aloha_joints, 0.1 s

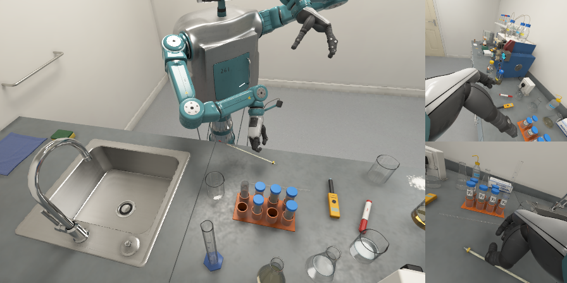R joints 69 19 -87 108 27 -114 151, 478 -91 84, 34 17 -93, 44 -90 0, 11, tips 17 28 107, 17 66 108, 6 44 75. L joints 124 35 -81 119 -111 91 -29, 488 66 460, 49 -61 -62, -70 -70 14, 96, tips 15 12 123, 21 -106 124, 4 -106 125. Torso joints 354. Camera 963 -568 799, -63 32 -71, 51 86 -7
[2.159, 0.606, -1.416, 2.079, -1.940, 1.587, -0.515, 1.00, 0.015, 0.012, 0.123, 0.021, -0.106, 0.124, 0.004, -0.106, 0.125, 1.200, 0.335, -1.525, 1.884, 0.476, -1.992, 2.633, 0.12, 0.017, 0.028, 0.107, 0.017, 0.066, 0.108, 0.006, 0.044, 0.075, 0.354]

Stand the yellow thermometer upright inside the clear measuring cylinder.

[2.159, 0.606, -1.416, 2.079, -1.940, 1.587, -0.515, 1.00, 0.015, 0.012, 0.123, 0.021, -0.106, 0.124, 0.004, -0.106, 0.125, 1.180, 0.296, -1.540, 1.783, 0.447, -1.929, 2.618, 0.12, 0.017, 0.028, 0.107, 0.017, 0.066, 0.108, 0.006, 0.044, 0.075, 0.354]
